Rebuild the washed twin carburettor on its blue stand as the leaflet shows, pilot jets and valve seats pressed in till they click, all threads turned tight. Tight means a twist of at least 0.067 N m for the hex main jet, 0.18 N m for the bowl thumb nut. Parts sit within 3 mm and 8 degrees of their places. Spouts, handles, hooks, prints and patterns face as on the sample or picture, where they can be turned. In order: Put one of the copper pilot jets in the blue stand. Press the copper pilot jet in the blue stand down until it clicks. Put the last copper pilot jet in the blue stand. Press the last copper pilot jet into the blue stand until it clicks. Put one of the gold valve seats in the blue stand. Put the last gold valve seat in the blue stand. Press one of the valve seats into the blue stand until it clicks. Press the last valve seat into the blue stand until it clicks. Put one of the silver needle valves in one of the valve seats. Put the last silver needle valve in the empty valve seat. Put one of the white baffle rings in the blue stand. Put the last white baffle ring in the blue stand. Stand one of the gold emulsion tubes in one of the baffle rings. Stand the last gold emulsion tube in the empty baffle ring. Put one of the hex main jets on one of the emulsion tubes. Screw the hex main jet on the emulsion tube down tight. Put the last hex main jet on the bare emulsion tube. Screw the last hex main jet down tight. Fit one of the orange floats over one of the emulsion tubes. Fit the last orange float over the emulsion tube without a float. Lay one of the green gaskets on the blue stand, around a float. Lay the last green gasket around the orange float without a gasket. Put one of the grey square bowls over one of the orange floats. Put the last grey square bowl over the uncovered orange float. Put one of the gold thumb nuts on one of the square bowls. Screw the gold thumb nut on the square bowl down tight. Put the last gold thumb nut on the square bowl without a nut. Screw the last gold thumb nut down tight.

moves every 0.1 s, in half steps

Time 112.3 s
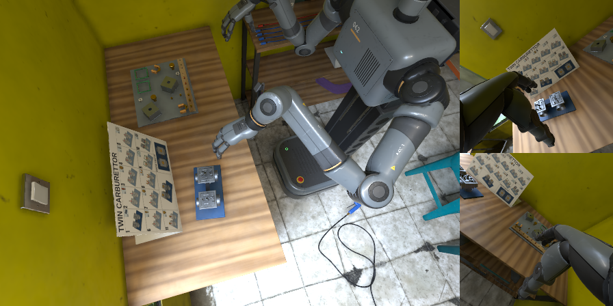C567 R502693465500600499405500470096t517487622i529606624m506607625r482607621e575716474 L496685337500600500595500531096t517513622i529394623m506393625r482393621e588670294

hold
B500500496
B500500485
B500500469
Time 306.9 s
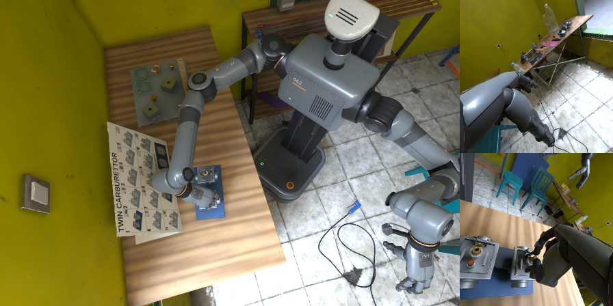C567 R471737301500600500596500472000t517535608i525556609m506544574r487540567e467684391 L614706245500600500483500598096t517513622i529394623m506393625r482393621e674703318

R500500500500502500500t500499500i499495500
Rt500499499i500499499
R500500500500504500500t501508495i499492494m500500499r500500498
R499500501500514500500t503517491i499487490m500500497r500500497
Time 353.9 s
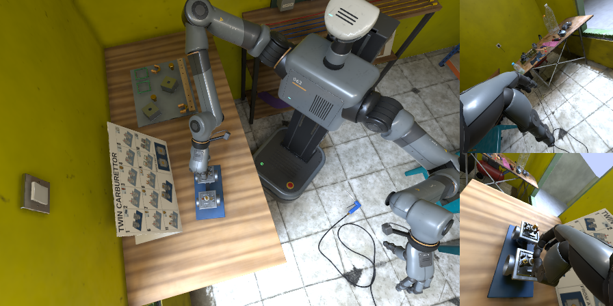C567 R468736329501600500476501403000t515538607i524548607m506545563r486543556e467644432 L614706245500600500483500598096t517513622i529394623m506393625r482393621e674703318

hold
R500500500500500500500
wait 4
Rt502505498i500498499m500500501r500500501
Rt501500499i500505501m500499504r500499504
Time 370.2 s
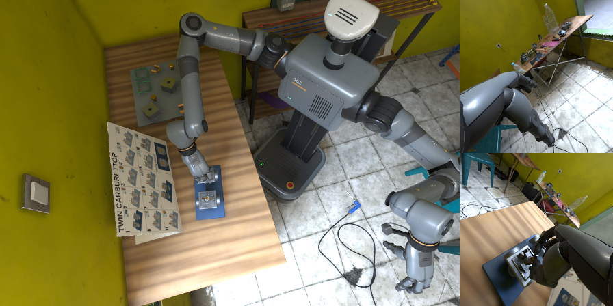C567 R468736328499600501557501418002t517533608i525560609m506544575r487540567e461659431 L614706246500600500483500598096t517513622i529394623m506393625r482393621e674703318

R504500499501408499500
R504500499500396500500
R506500500500390500500e503536407
R506502503503390500500
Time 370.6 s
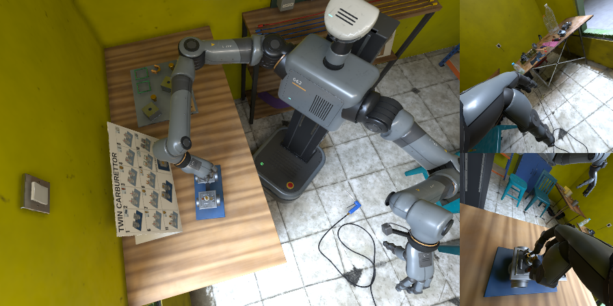C567 R468736328500600500598499482002t517533608i525560609m506544575r487540567e459670416 L614706245500600500483500598096t517513622i529394623m506393625r482393621e673704318

R504500502503390500500e523520402
R504502502503394503500e528508407
R501500501503406503500
R500500503503428503500e523500448
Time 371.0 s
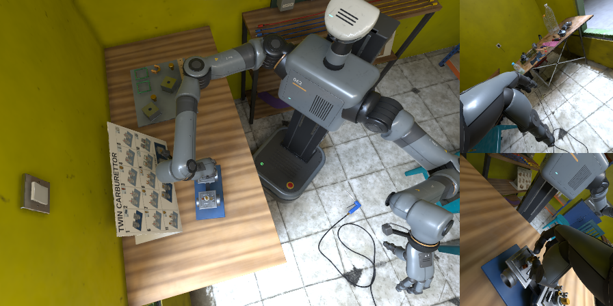C567 R469736328502600500586498552002t517533608i525560609m506544575r487540567e464673398 L614706245500600500483500598096t517513622i529394623m506393625r482393621e674703318

R499498501501460504500
R499498501
hold
hold
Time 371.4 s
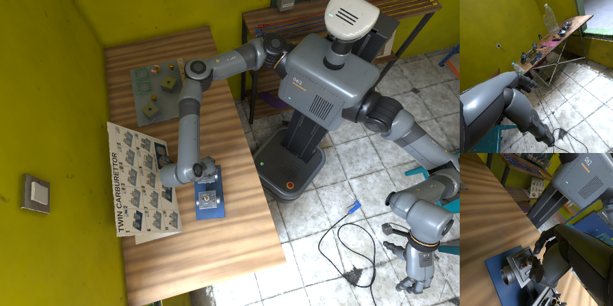C567 R469736328500600501579500561002t517533608i525560609m506544575r487540567e465673395 L614706245500600500483500598096t517513622i529394623m506393625r482393621e674703318

R499500499500504500500t500504500i500496500
R499500499500512500500t500505500i500495500
R500500500500542500500i500495500
R500500500500572500500t500499500i500494500e480492549
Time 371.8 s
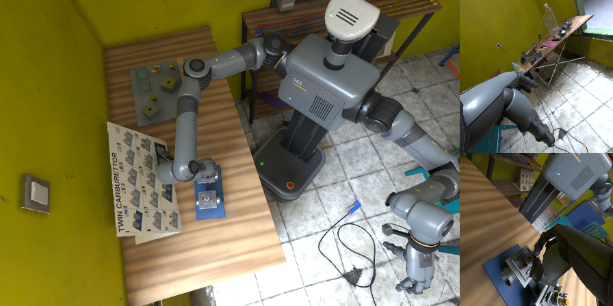C567 R469736328500600501591500542000t517535608i525555610m506544575r487540567e464673397 L614707245499600500483500598096t517513622i529394623m506393625r482393621e674703318

R497502500500594500500t500501499i500498499
R496502498500606500500t501504497i500497497m500500498r500500498e476482586
R493500498499610499500m500500497r500500497
R494500500497610500500t502506498i500496498m500500497e488466599
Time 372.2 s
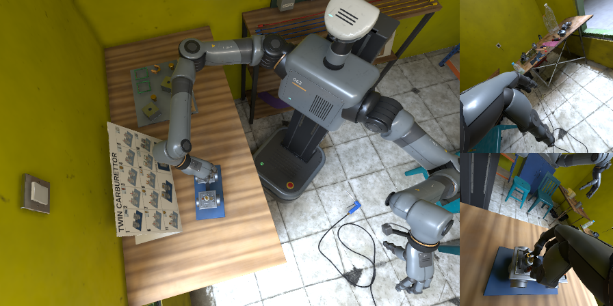C567 R468736327500600501594501466000t517535607i525555609m506544572r487540564e459669414 L614706245499600500483500598096t517513622i529394623m506393625r482393621e673704318

R496500501497610500500m500500497r500500497
R494500503497608500500i500495498m500500497r500500497
R496502504500592500500t502506498i500494497m500500497r500500497e511456561
R497502503500572500500e514450536
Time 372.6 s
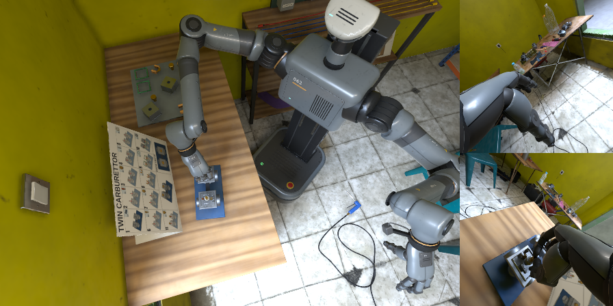C567 R467736328499600502547502412000t517536608i525555609m506544569r487540561e460660431 L614706245499600500483500598096t517513622i529394623m506393625r482393621e673703318

R496502504499566501500t502507497i500493496m500500497r500500497
R496502504499562501500
R497502503500560500500e510478513
R497502503500560500500m500500497r500501498
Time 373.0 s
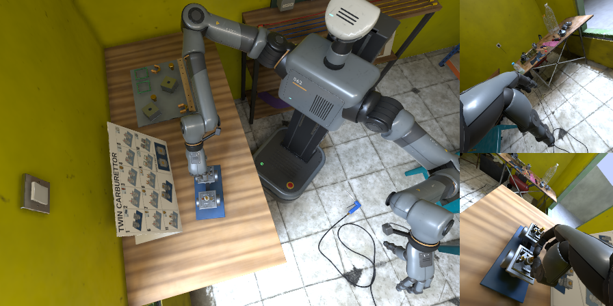C567 R467736328499600503501503400000t517536608i525555609m506544566r487540558e463653435 L615706245499600500483500598096t517513622i529394623m506393625r482393621e674703318

R498502504499560501500
R498502504499570501500
R498502504497584500500m500501499r500502499e495510483
R500502503497594500500
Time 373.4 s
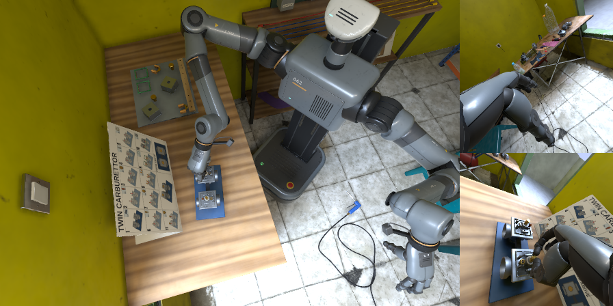C567 R467736329499600501447501415000t517536608i525555609m506544564r486542556e462655435 L614706245499600500483500598096t517513622i529394623m506393625r482393621e674703318

R501502501499602499500
R501502501499608499500e503494415
R501502501500610500500
R501502501501610501500
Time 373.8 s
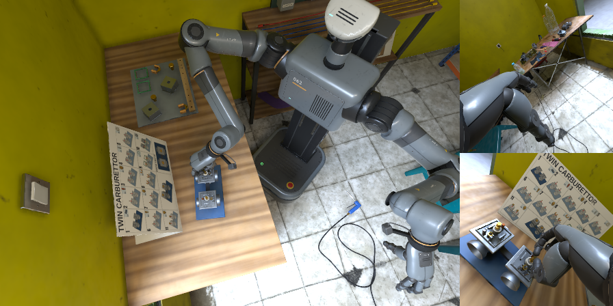C567 R467736329500600500402500480000t516535608i525555609m506545563r486543556e462654419 L614706245500600500483500598096t517513622i529394623m506393625r482393621e673703318

R503502500503610500500e522502397
R503502500501602499500
R503502500501590499500
R503502500501562499500
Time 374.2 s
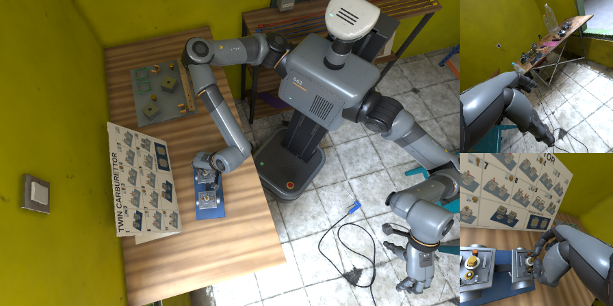C567 R468736330499600501412499548000t515535608i525554609m506545563r486543556e466656401 L614706245499600500483500598096t517513622i529394623m506393625r482393621e674703318

R501502499503528500500
R501502499501508499500
hold
Rt504506497i500495498
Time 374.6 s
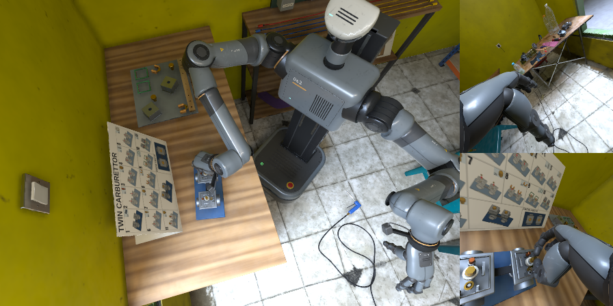C567 R468736330500600501416499554000t515536608i525554609m506545563r486543556e467657398 L614706245500600500483500598096t517513622i529394623m506393625r482393621e674703318

R500502500500498500500t502503499i500498499
R500502500500494500500t499500500i500499500
R499502499501474499500t500499500i500501500
R497502497501442499500t500498500i500502500e492486532
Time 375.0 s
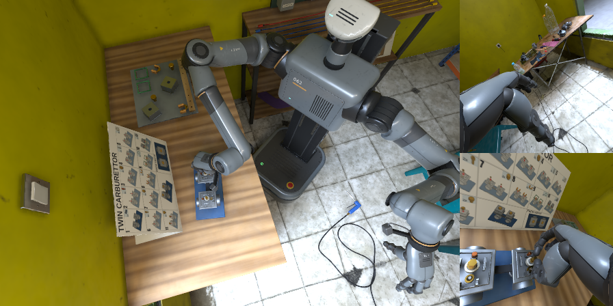C567 R468736329500600501409499542000t515535608i525555609m506545563r486543556e466657400 L614706245499600500483500598096t517513622i529394623m506393625r482393621e674703318

R496502498500416500500t500497500i500503500
R497500500500398500500t500497500i500503500
R497500500500394500500t500497500e480494593
R497500500500390500500t501500500i500502500m500499504r500499503
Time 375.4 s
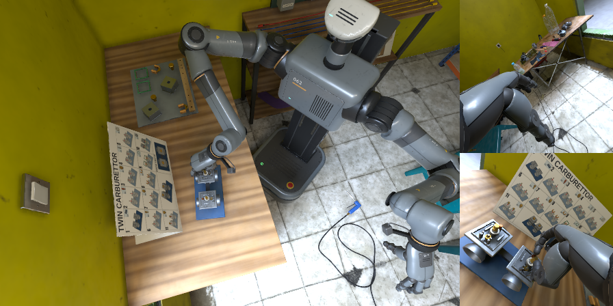C567 R467736329499600501405500468003t515532608i525558609m506545563r486543556e463655415 L614706245499600500483500598096t517513622i529394623m506393625r482393621e674703318

R499498499500390500500t502501500m500500506r500499505
R497500500500392500500m500500506r500499505e497504590
R496502498500398500500i500501500m500500506r500499505
R499500499499406499500m500500505r500499505
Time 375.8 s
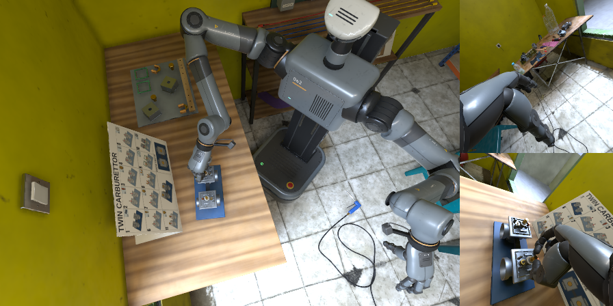C567 R467737329498600502457501410002t517533608i525560609m506544572r487541563e462655433 L614706245499600500483500598096t517513622i529394623m506393625r482393621e673703318

R499500499500414497500m500500504r500499504e511476517
R499498496500428497500r500499503
R499496496499440499500
R500500497500446500500
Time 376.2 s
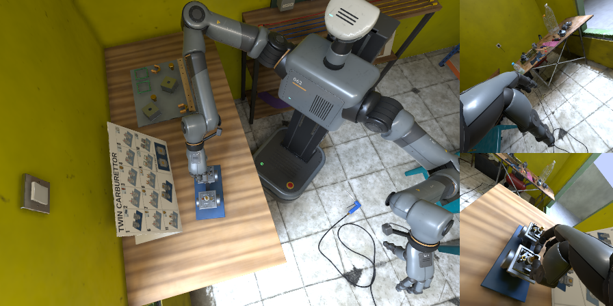C567 R467737328499600502508502400003t517533608i525560609m506544574r487540566e464650434 L614706245499600500483500598096t517513622i529394623m506393625r482393621e674703318

R500498497500446500500e492518488
R501500499500438500500e482550492
R503502500500430500500e478566488
R504500499500424500500e480566472
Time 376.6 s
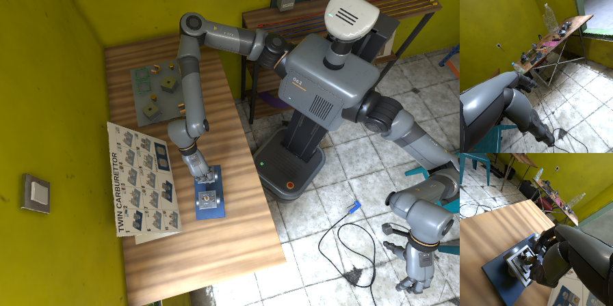C567 R468737328499600501554501416003t517533608i525560609m506544574r487540567e461659432 L614706245500600500483500598096t517513622i529394623m506393625r482393621e673703318

R504498499501414499500
R504498499501400499500
R504500499500390500500e501536408
R504504502501390501500
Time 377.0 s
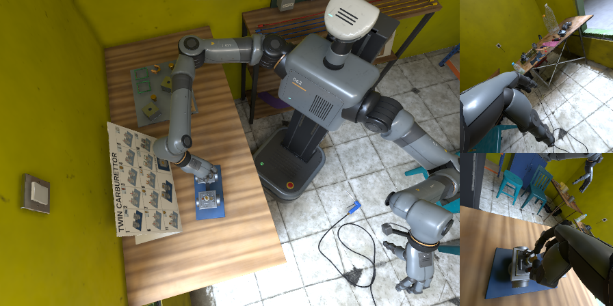C567 R468736327500600500597500476003t517533608i525560609m506544574r487540567e459669418 L614706245500600500483500598096t517513622i529394623m506393625r482393621e674704318

R504502502503390500500
R504500504503392500500e526516405
R503500503501404501500e529496423
R501498501501418504500
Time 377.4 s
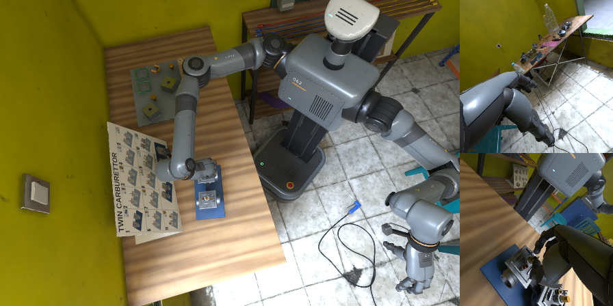C567 R469736328502600500587498549003t517533608i525560609m506544574r487540567e463673399 L614706245500600500483500598096t517513622i529394623m506393625r482393621e674703318

R499500501501452504500
R499500501503482503500
R497500503
hold
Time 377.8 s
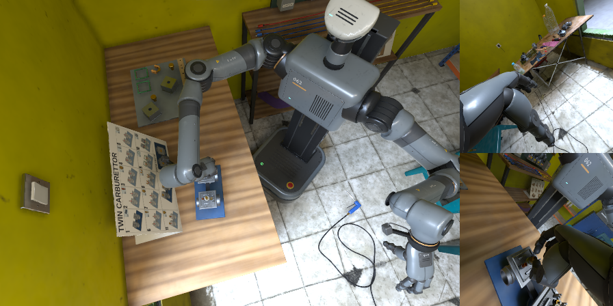C567 R469736328501600501579499561003t517533608i525560609m506544574r487540567e465673394 L614706245500600500483500598096t517513622i529394623m506393625r482393621e674703318

hold
hold
R500500500499504501500t500505500i499495500
R500500500499512501500
R499500499500542500500t500502500i499495500e491492522
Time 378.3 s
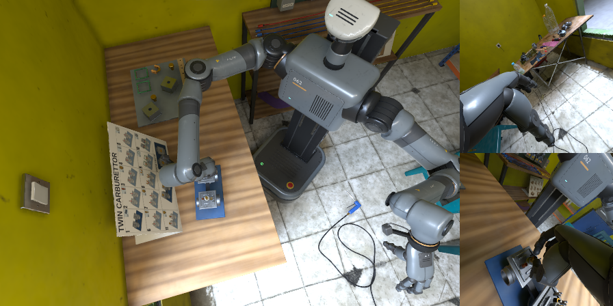C567 R469736328500600501582500558000t517535608i525556609m506544574r487540567e465673395 L614706245500600500483500598096t517513622i529394623m506393625r482393621e674703318

R499500499500572500500t501499499i500495499
R497500500499594499500t501501499i500498499
R496500498499604499500t501504498i500497498m500500499r500500498e476480588
R493500498499610499500t501505498m500500497r500500497
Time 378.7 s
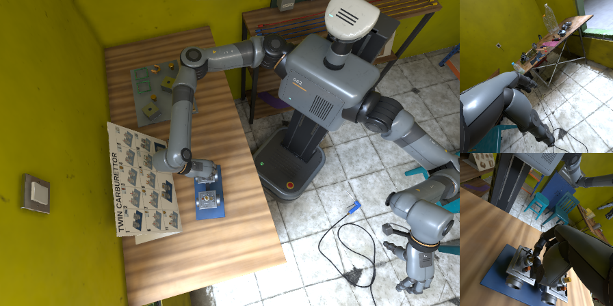C567 R469736327500600501600500496000t517535608i525554609m506544574r487540566e460670409 L614706245499600500483500598096t517513622i529394623m506393625r482393621e673703318

R494500500497610500500t501505498i500496498
R494500500499610501500t501505498i500495497m500500497r500500497e497462593
R496500501500604500500t501506498m500500497r500500497
R494502503497590500500i499494496m500500497r500500497e511458561
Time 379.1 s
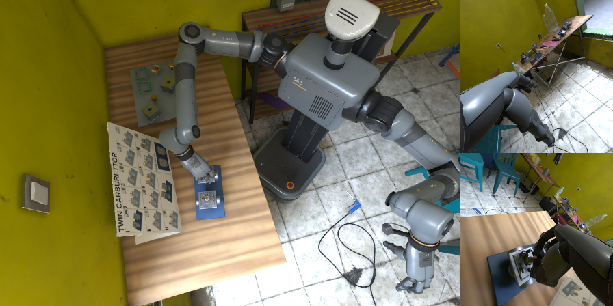C567 R468736327499600502565502424000t517536607i525555609m506544570r487540562e459662428 L614706245499600500483500598096t517513622i529394623m506393625r482393621e674703318

R496502504497574500500m500500497r500500497e514456539
R496502504500566500500m500500497
R496502504500562500500m500500497r500501497
R497502503499560501500e510476513
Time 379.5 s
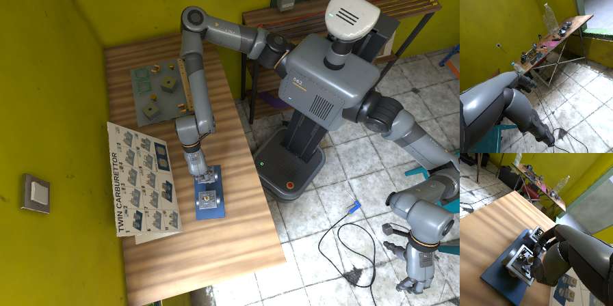C567 R467737328499600502518502402000t517536608i525555609m506544566r487540559e462654435 L615706245499600500483500598096t517513622i529394623m506393625r482393621e674703318

R497502503499558501500m500500497
R497502503500558500500m500501498r500501499
R497502503500570500500
R497502503499586501500e493512484
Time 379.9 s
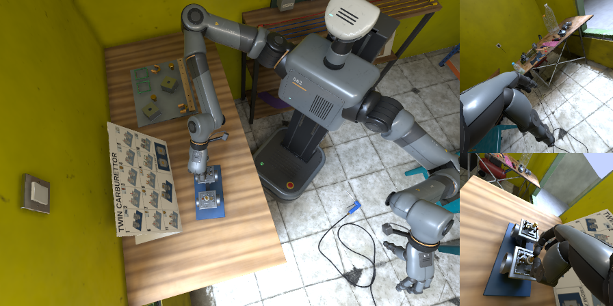C567 R467737328499600502479502402000t517536608i525555609m506545564r487542557e462655436 L614706245500600500483500598096t517513622i529394623m506393625r482393621e674703318

R500502503499596501500
R501500501499602499500e498498436
R501500501499606499500
R501500501500610500500e509494404
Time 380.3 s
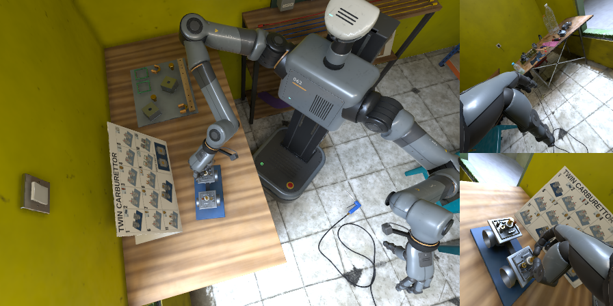C567 R467736329500600500413500451000t517536608i525555609m506545564r487542557e462655424 L614706245500600500483500598096t517513622i529394623m506393625r482393621e673703318

R501500501500610500500
R501500501500610500500e520502402
R503500500501602499500
R503500500503588500500
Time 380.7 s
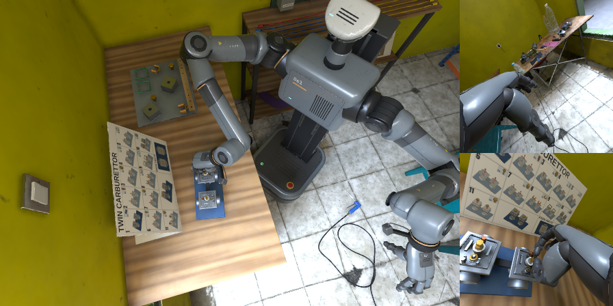C567 R468736330500600500404499528000t516536608i525555609m506545564r487542557e465656404 L615706245499600500483500598096t517513622i529394623m506393625r482393621e674703318

R503500500503564500500
R501500499501528499500
hold
hold
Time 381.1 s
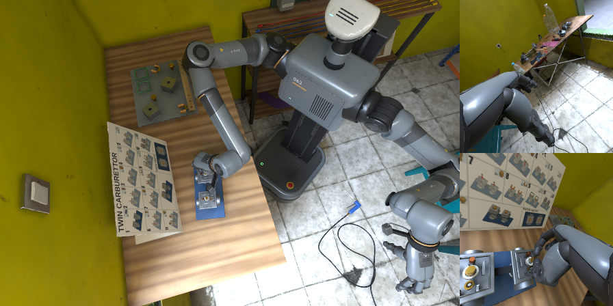C567 R468736330499600501416499554000t516536608i525555609m506545564r487542557e467657398 L614706245500600500483500598096t517513622i529394623m506393625r482393621e674703318

R500500500500496500500t501503499i500497498
R500500500500486500500t499500500i500500501
R497500500500456500500t500499500i500501500e493488528
R496502498500424500500t500498500i500502500
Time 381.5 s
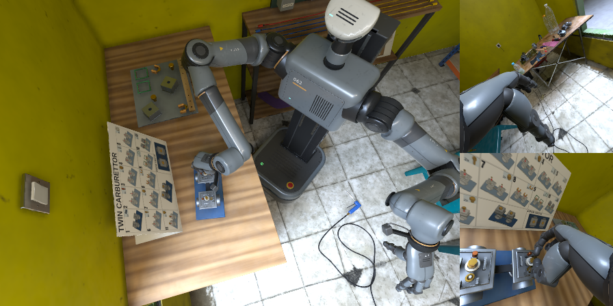C567 R468736329499600501408499540000t516535608i525555609m506545564r487542557e466656401 L614707245499600500483500598096t517513622i529394623m506393625r482393621e674703318

R497502500500402500500t500497500i500503500
R497500500500388500500t500497500i500503500e479492594
R496500498499384499500
R497500497499382499500t501500500i500502500m500499504r500499504e490502606
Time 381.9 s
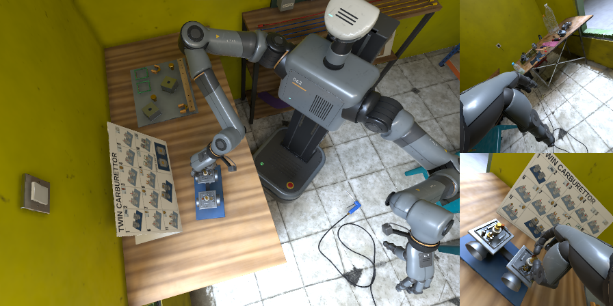C567 R467736329499600501408500462003t516532608i525558609m506545564r487542557e462655420 L614706245499600500483500598096t517513622i529394623m506393625r482393621e673703318

R499500499500384500500m500500506r500499505
R499500499500388500500m500500506r500499505
R497502500500406500500m500500506r500499505e507492545
R496500498500424500500m500499505r500499505
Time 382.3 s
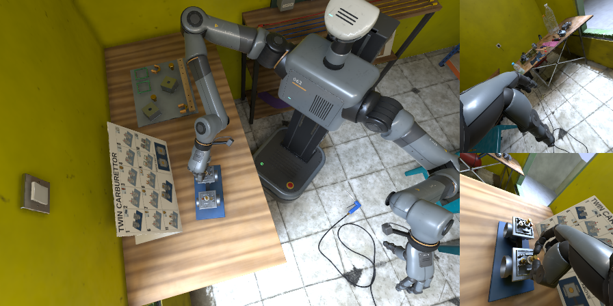C567 R467737329499600502457501410003t517533608i525559609m506545570r487541562e462655435 L614706245499600500483500598096t517513622i529394623m506393625r482393621e673704318

R499498499501434499500m500499504e508474500
R500498497500438497500
R502498496499440499500
R502498496499442501500e493518490
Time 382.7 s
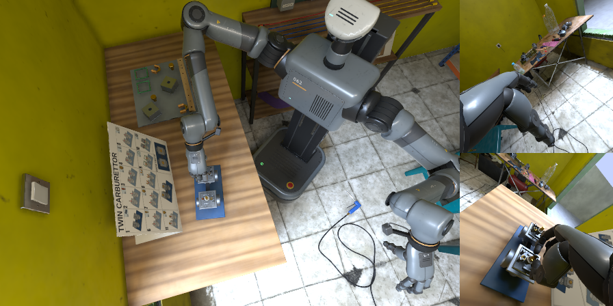C567 R467737328499600502511502401002t517533608i525559609m506544575r487540566e464650434 L614706245500600500483500598096t517513622i529394623m506393625r482393621e674703318

R503498497500442500500e483546494
R503502500501436499500e478566488
R504502499501420499500
R504500499500408500500
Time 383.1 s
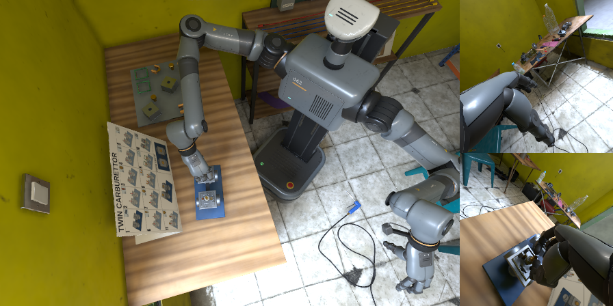C567 R468737328500600501558501419002t517533608i525559609m506544575r487540566e460662430 L614706246500600500483500598096t517513622i529394623m506393625r482393621e673703318

R506496497499408499500
R504498499500420500500
R503500500500452500500
hold
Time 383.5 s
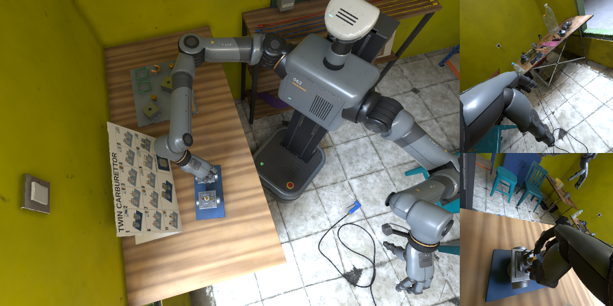C567 R468736327501600500592499461002t517533608i525559609m506544575r487540566e459669419 L614707245500600500483500598096t517513622i529394623m506393625r482393621e674703318

hold
R499500501501500501500
R500500500
Rt500503500i500497500
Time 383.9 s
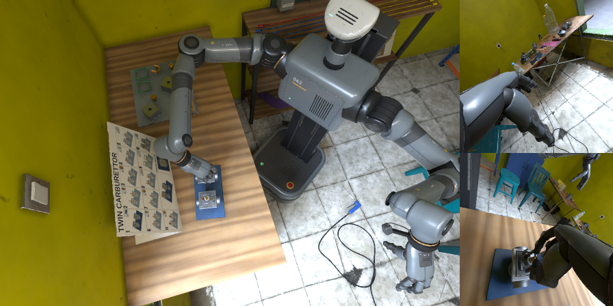C567 R468736327500600500593500462002t517533608i525559609m506544575r487540566e459669419 L614706245500600500483500598096t517513622i529394623m506393625r482393621e674703318

Rt500505500i499495500
Rt500505500i499495500
R500500500500502500500t500499500i499494500
R500502500t501503498i500496498
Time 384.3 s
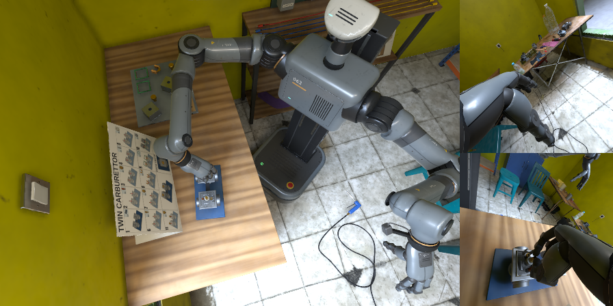C567 R468736327500600500592500461000t517535608i525555610m506544575r487540566e459669419 L614706245500600500483500598096t517513622i529394623m506393625r482393621e673703318

R500502500500504500500m500500499r500501499
R499502501500512500500t501506498i500496497m500500498r500501498
R499502501500540500500t501505498e500480533
R496502501500570500500m500500498r500500498
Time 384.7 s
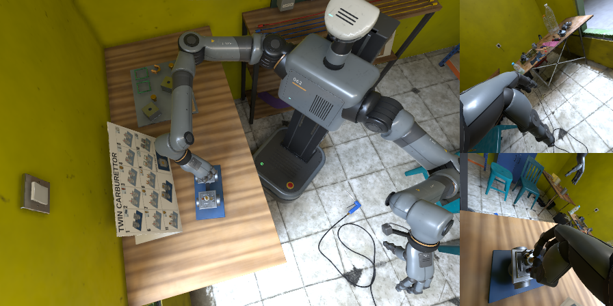C567 R468736327500600501586500448000t517536608i525554609m506544573r487541565e459667422 L614706245500600500483500598096t517513622i529394623m506393625r482393621e674703318

R496502501500582500500t501506498m500500498
R496502501500584500500i499494497e511458553
R494502503500580500500
R494502503500572500500t502507497i500493496m500500499r500500499
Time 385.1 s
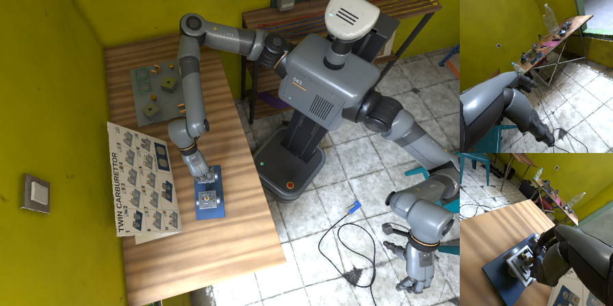C567 R468737328499600502540502408000t517536608i525555610m506544571r487541564e461659433 L615706246499600500483500598096t517513622i529394623m506393625r482393621e674703318

R494504505500562500500
R496504504499536501500t501508496i499491495m500500498r500500498e507482510
R497504503500512500500
Rt502509496i499490494
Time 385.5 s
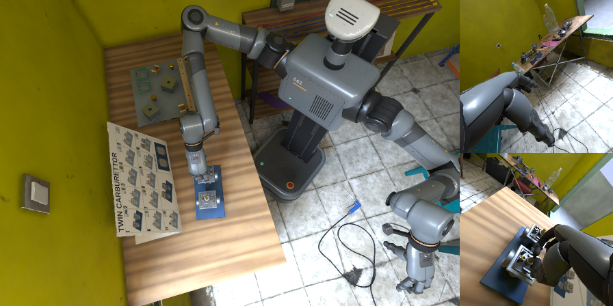C567 R467737328499600502512502401000t517536608i525555610m506544569r487541562e462655436 L615706245499600500483500598096t517513622i529394623m506393625r482393621e674703318

R497504503500500500500
Rt502510495i499489493m500500499r500501499
hold
Rt502511494i499488492
hold
Rt503513494i499487491m500500499r500500499
hold
Rt503514493i499486490
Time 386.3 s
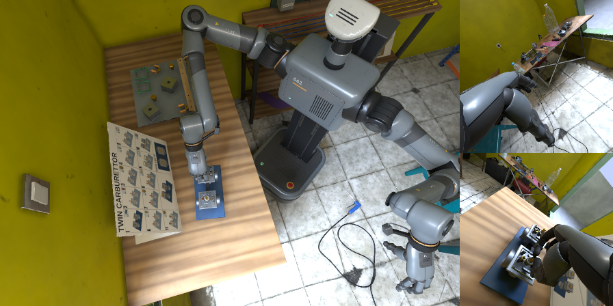C567 R467737328499600501512501401000t517536608i525555610m506544568r487542560e462655436 L614706245499600500483500598096t517513622i529394623m506393625r482393621e674703318

hold
Rt503515492i499484489m500501499r500500499
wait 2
Rt504516491i499483488m500500499
hold
Rt504517490i499482486m500500499r500501499
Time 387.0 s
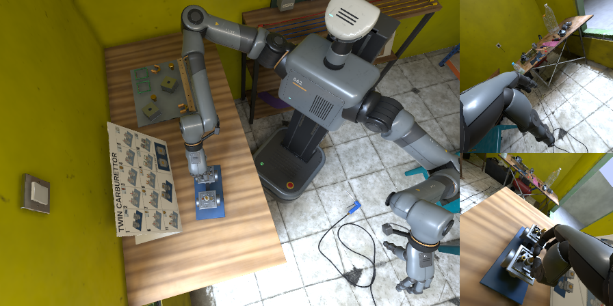C567 R467737328499600501512501401000t517536608i525555610m506545566r487542558e462655436 L614706245499600500483500598096t517513622i529394623m506393625r482393621e673703318

hold
Rt504519490i499481486m500500499
hold
Rt504520489i499480485m500500499r500500499
hold
R497504503500502500500t504520488i498479484m500500499
R499504501500516500500
R499502499500530500500
